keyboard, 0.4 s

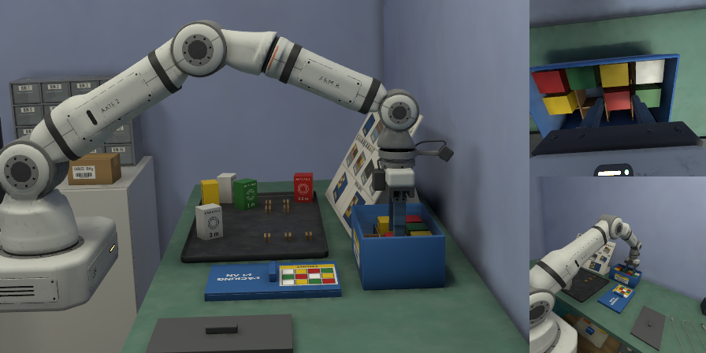R 228 433 1449, -2 100 0, -2 0 -100, 52. Base. Camera 520, -1 22 98, 100 4 0

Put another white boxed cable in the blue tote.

> a16 r28 w13 e3 z8
